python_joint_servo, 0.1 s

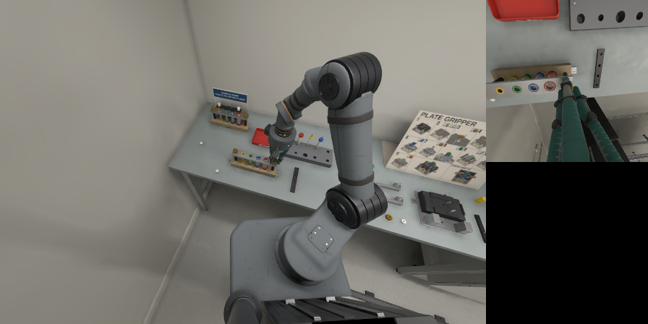R joints 52 -73 33 119 -9 33 -5, 461 -5 122, 0 0 -100, 33 -95 0, 22. Torso joints 855. Camera 9 165 825, 54 -2 -84, -5 -100 0
arm.servo_j([0.903, -1.277, 0.569, 2.078, -0.155, 0.570, -0.095])
arm.gripper.move(0.022)
torso.move(0.855)

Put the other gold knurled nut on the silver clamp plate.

arm.servo_j([0.895, -1.260, 0.570, 2.084, -0.132, 0.562, 0.358])
arm.gripper.move(0.013)
